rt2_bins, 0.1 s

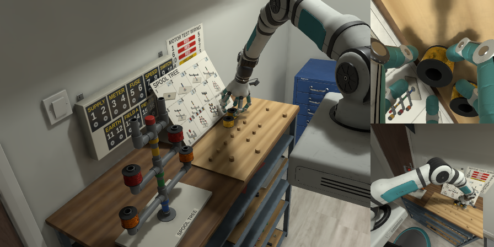R 612 -439 56, 30 1 -95, -15 99 -4, 64, tips 0 -40 146, 38 -12 146, 23 32 146, -24 33 146, -38 -13 146. Base. Camera 12 757 767, 51 -70 -50, -84 -54 -10

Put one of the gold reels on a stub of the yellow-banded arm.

0 128 128 124 128 128 128 152 128 128 128 128 128 128 128 128 128 128 128 128 128 128 128 128 128 128
